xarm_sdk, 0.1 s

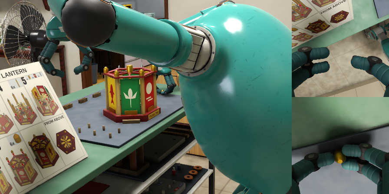R 443 -375 13, -3 1 -100, -98 20 4, 9, tips 0 -17 130, 12 11 131, -12 9 131. L 326 357 249, 0 1 -100, -48 -88 -1, 29, tips 0 24 130, 12 -23 131, -12 -23 131. Base. Camera -325 1108 445, 48 -84 -26, -87 -49 -4
right.set_servo_cartesian([442.8, -374.9, 12.7, 178.0, 0.0, -101.5])
right.set_gripper_position(62)
right.move_thumb(0.0, -16.6, 130.3)
right.move_index(11.5, 10.5, 131.1)
right.move_middle(-11.5, 8.8, 131.5)
left.set_servo_cartesian([326.0, 356.8, 249.4, -179.6, 0.0, -28.8])
left.set_gripper_position(198)
left.move_thumb(0.0, 23.6, 129.7)
left.move_index(11.5, -22.9, 131.1)
left.move_middle(-11.5, -22.8, 130.8)
base.move(0.0, 0.0, 0.0)

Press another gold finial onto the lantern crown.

right.set_servo_cartesian([442.8, -374.9, 13.2, 178.0, 0.0, -101.5])
right.set_gripper_position(26)
right.move_thumb(0.0, -13.9, 128.3)
right.move_index(11.5, 8.2, 129.7)
right.move_middle(-11.5, 7.3, 130.4)
left.set_servo_cartesian([326.2, 356.7, 249.4, -179.6, 0.0, -28.8])
left.move_thumb(0.0, 24.2, 129.7)
left.move_index(11.5, -23.4, 131.0)
left.move_middle(-11.5, -23.4, 130.7)
